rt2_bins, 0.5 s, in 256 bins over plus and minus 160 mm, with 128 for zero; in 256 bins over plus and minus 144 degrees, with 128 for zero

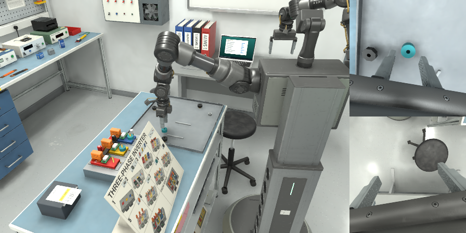R 457 -3 347, 0 0 -100, 0 100 0, 110. L 115 638 58, -1 1 -100, 99 -16 -2, 46. Base. Camera -1118 423 928, 83 10 -55, 11 -99 -3

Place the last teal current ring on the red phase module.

0 128 128 128 128 128 128 0 128 129 111 128 128 128 149 128 128 128
